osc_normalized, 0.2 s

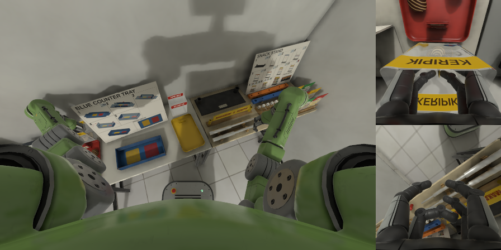R 429 -398 161, 0 0 -100, 26 97 0, 26, tips 18 -21 146, 18 22 146, -18 17 145, -18 22 97. L 437 654 70, 0 0 -100, -31 95 0, 7, tips 19 12 146, 18 -12 146, -18 -12 147, -18 11 147. Base. Head 0 62. Camera 98 2 817, 47 0 -88, 0 -100 0

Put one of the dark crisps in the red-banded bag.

[0.000, 0.000, 0.000, 0.000, 0.000, 0.000, 0.58, 0.000, 0.000, 0.000, 0.000, 0.000, 0.000, 0.000, 0.000, 0.000, 0.000, 0.000, 0.000, 0.000, 0.000, 0.000, 0.000, 0.000, 0.000, 0.82, 0.000, 0.009, 0.006, 0.000, 0.000, 0.000, 0.000, -0.006, 0.000, 0.000, 0.000, 0.000, 0.000, 0.000, 0.000, 0.000, 0.000]
